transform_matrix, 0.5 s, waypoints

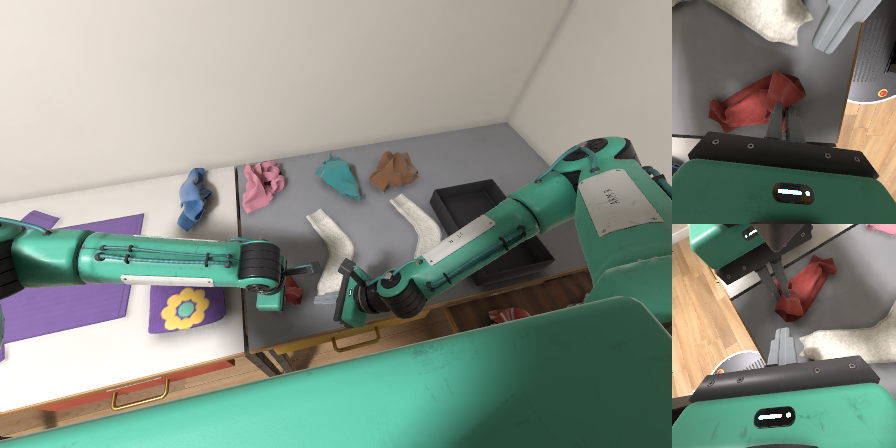R 374 -34 871, 32 70 -64, 91 -42 1, 0. L 417 56 851, 14 -4 -99, -97 20 -15, 6. Base. Head -12 54. Camera 127 -16 1512, 57 -12 -81, -21 -98 0
right matrix: 0.264 0.908 0.325 0.374 0.583 -0.419 0.696 -0.034 0.768 0.005 -0.640 0.871; gripper: 0.000
left matrix: -0.209 -0.968 0.139 0.417 -0.978 0.205 -0.043 0.056 0.013 -0.145 -0.989 0.851; gripper: 0.006
base: 0.000 0.000 0.000
head: -0.211 0.942

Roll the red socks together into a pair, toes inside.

right matrix: 0.207 0.945 0.254 0.385 0.605 -0.327 0.726 -0.034 0.769 0.003 -0.639 0.871
left matrix: -0.058 -0.982 -0.180 0.436 -0.998 0.059 -0.001 0.057 0.011 0.180 -0.984 0.861; gripper: 0.004
